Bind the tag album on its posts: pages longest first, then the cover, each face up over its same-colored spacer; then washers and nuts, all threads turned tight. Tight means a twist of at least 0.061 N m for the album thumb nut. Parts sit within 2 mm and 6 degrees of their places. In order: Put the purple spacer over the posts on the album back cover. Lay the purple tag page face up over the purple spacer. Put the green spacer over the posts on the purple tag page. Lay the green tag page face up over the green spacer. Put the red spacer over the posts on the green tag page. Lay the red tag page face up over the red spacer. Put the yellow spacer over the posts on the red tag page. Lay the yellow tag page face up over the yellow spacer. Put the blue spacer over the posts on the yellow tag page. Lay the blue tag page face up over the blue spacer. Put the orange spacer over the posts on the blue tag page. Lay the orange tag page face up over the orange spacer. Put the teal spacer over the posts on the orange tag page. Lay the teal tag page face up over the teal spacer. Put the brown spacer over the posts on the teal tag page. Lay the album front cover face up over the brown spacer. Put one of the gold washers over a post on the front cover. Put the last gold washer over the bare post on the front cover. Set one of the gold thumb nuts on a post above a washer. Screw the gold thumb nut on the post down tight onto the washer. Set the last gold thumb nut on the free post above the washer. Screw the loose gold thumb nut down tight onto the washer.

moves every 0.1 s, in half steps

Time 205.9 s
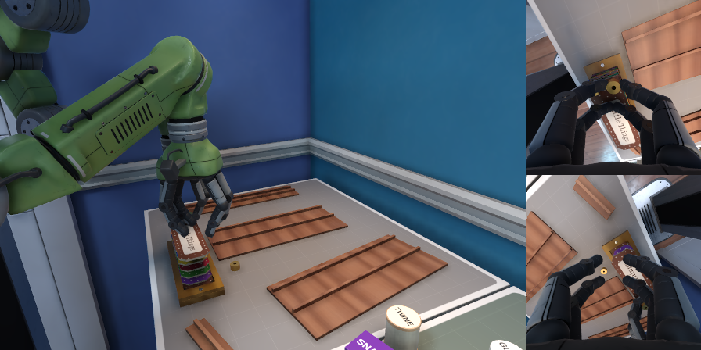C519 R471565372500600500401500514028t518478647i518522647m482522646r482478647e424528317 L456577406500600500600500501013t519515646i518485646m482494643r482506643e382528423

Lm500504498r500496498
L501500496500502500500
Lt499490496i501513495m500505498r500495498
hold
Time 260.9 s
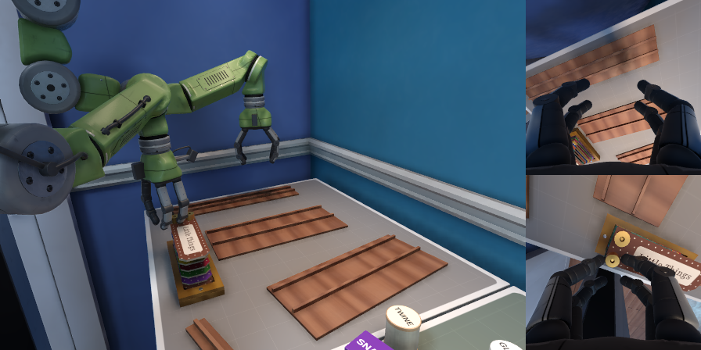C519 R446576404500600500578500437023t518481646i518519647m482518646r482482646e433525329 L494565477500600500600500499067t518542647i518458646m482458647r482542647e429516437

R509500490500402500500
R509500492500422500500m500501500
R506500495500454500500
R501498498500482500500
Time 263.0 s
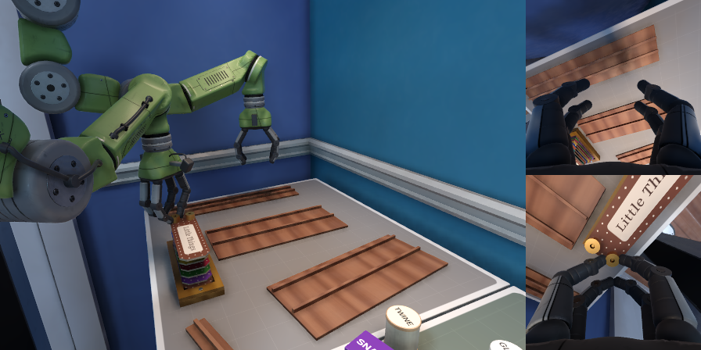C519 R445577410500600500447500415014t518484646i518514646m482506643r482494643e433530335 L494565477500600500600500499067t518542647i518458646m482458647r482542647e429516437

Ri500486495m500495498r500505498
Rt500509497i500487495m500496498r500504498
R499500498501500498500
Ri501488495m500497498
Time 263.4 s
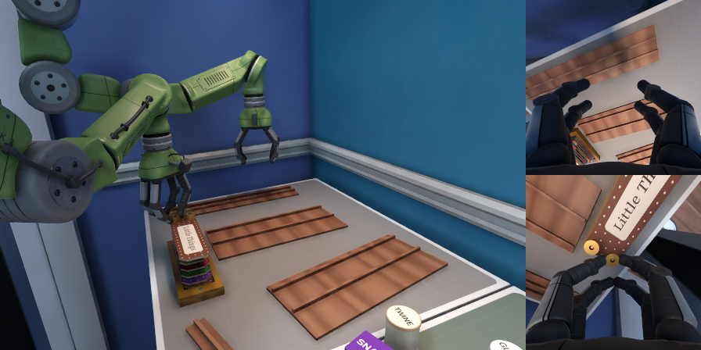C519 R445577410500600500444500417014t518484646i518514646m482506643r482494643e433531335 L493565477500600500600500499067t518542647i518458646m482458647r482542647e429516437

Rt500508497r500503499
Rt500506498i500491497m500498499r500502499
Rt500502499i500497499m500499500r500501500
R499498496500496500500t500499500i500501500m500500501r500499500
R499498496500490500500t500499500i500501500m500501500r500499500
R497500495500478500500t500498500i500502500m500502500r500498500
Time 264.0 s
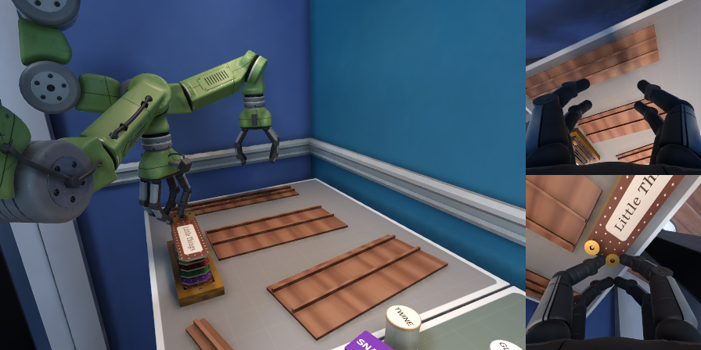C519 R445576409500600500447500415017t518483646i518516647m482508644r482493643e433531335 L494565477500600500600500499067t518542647i518458646m482458647r482542647e429516437

R496500491500444500500t500498500r500498500
R494500484500410500500
R495498480500392500500t500501500
R499498481500386500500t500501500i500501500m500503501r500496501
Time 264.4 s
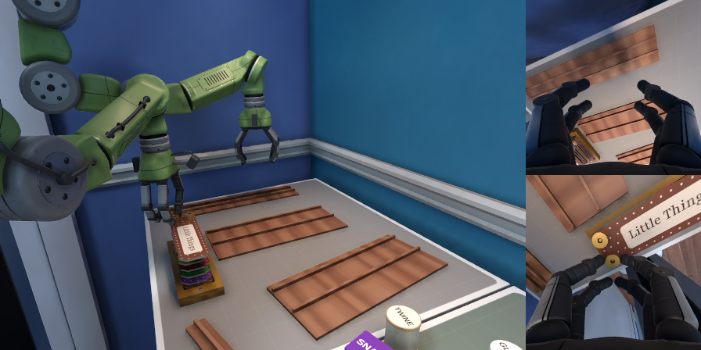C519 R444577407500600500499500400020t518481646i518517647m482509644r482491643e433528332 L494565477500600500600500499067t518542647i518458646m482458647r482542647e429516437

R503498482500386500500m500506502r500494502
R505500483500386500500t500499500m500507502r500493502
R509500484500386500500
R512500487500390500500m500503501r500497501
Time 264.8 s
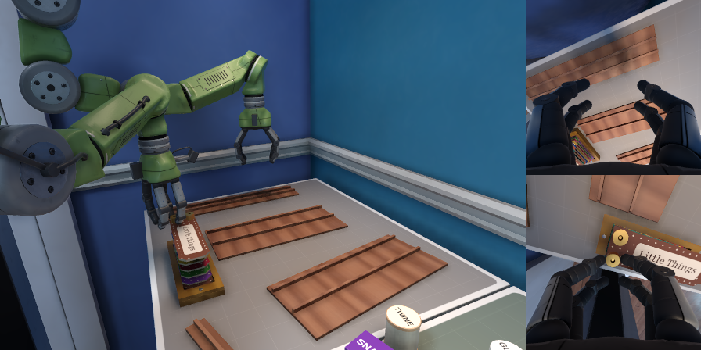C519 R446577404500600500572500431021t518481646i518518647m482515646r482484645e433525329 L494565477500600500600500499067t518542647i518458646m482458647r482542647e429516437

R511500491500404500500m500503501r500498501
R510500495500422500500r500498501
R505498497500454500500
R501498498500482500500
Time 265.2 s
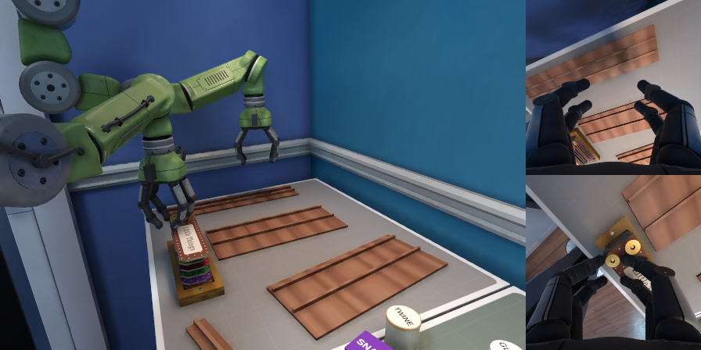C519 R448577403500600500598500479022t518481646i518518647m482518646r482482646e432522328 L494565477500600500600500499067t518542647i518458646m482458647r482542647e429516437

Rm500501500r500499500
hold
Rt500502500i500497500m500498500r500502500
R499500498500502500500i500497499
R499500498500506500500t500506498i500491497m500491497r500509497
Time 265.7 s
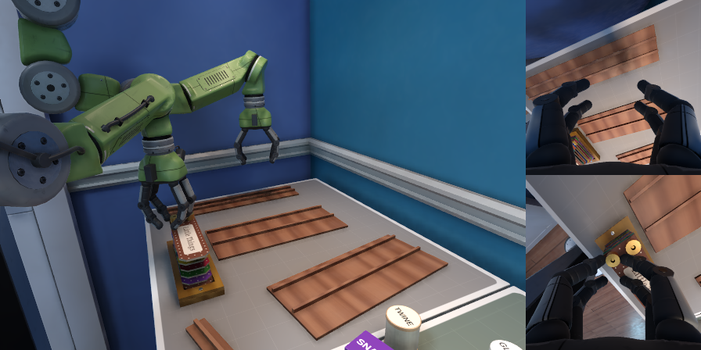C519 R448577403500600500598500479018t518482646i518517646m482517646r482484646e432522328 L494565477500600500600500499067t518542647i518458646m482458647r482542647e429516437

R496498499500518500500t500503500i500499500m500497500r500503500
R494498500501536498500t500504498i500493498m500495498r500505498
R488498505501570498500t500509496i500486495m500490496r500510496
R485500508500598500500t500513495i500480492m500484493r500515493
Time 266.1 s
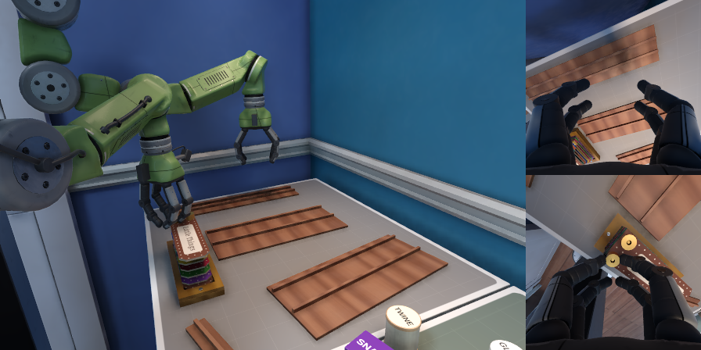C519 R446577403501600500584499446015t518484646i518515646m482508643r482493643e432523328 L494565477500600500600500499067t518542647i518458646m482458647r482542647e429516437

R488498507502590501500
R493498504502560501500t500514495i500481492r500509496
R495498503500530500500
Rt500513495i500482493m500492497r500508497
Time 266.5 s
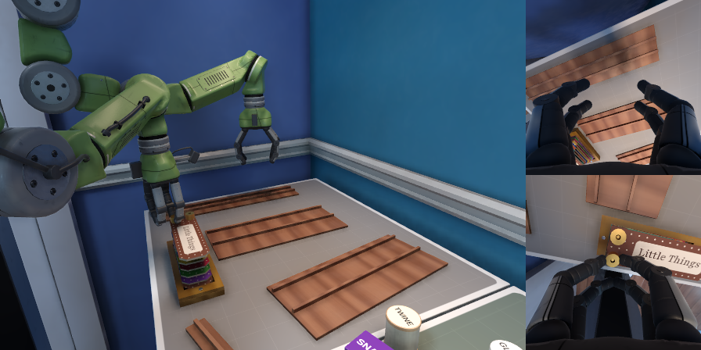C519 R445577405500600500558500418014t518485646i518514646m482506642r482494642e433526329 L494565477500600500600500499067t518542647i518458646m482458647r482542647e429516437

Rt500512495i500483493m500493497r500507497
Rt500511496i500484494m500494498r500506498
R499500498500502500500i500483493m500493497r500507497
R498500499500510500500t500514494i500480491m500490495r500510495
R498498499500518500500
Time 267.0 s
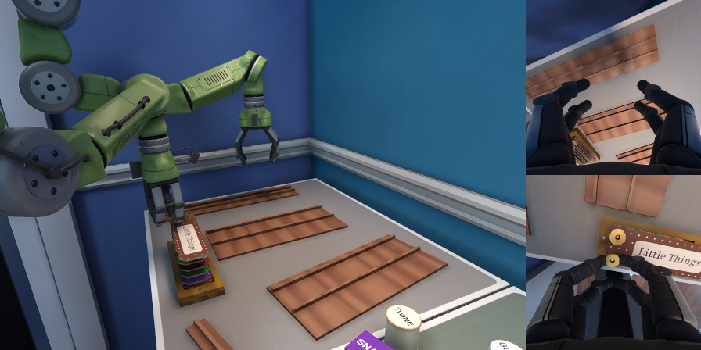C519 R445577405500600500554500416014t518484646i518514646m482506643r482494643e433526330 L494565477500600500600500499067t518542647i518458646m482458647r482542647e429516437

R498498501500526500500
R497498503500530500500i500481492m500491496r500509496
R497498503502530501500
R498500501502526499500
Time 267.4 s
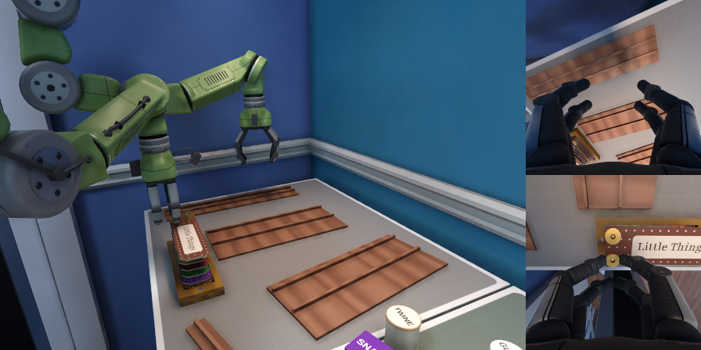C519 R445577406500600500538500408014t518485646i518514646m482506643r482494643e433527331 L494565477500600500600500499067t518542647i518458646m482458647r482542647e429516437

R498500501501516498500
hold
hold
hold
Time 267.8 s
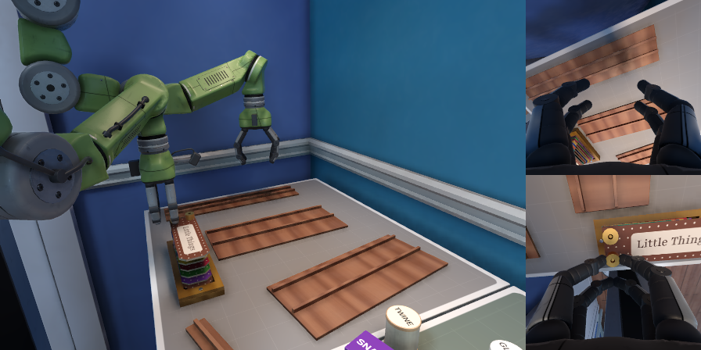C519 R444577406501600500531500405014t518485646i518515646m482506643r482494643e433527331 L494565477500600500600500499067t518542647i518458646m482458647r482542647e429516437

R498498499500510500500
R498498501500520500500
R498498501500526500500
R498500501500528500500
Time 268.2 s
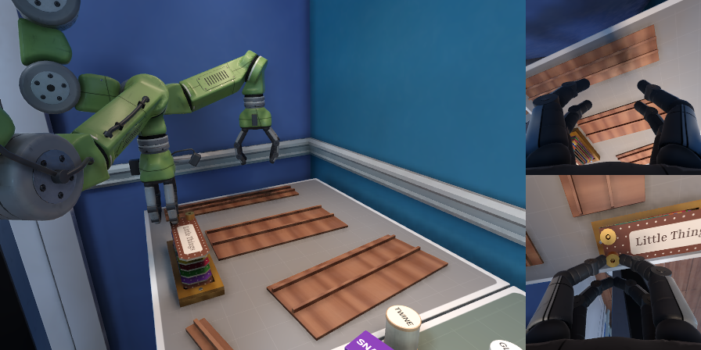C519 R444577406500600500520500402014t518485646i518514646m482506643r482494643e433528331 L494565477500600500600500499067t518542647i518458646m482458647r482542647e429516437

R499498504502530501500
R499498504502526501500
R499498502500516500500
hold
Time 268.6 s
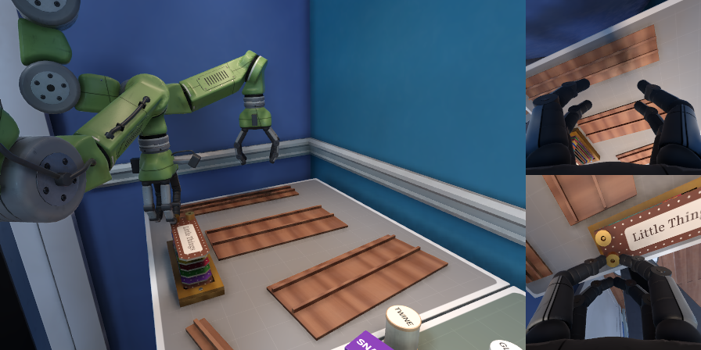C519 R444577407500600500503500400014t518485646i518515646m482506643r482494643e433529332 L494565477500600500600500499067t518542647i518458646m482458647r482542647e429516437

R499500498500502500500
hold
hold
R500498500500510500500
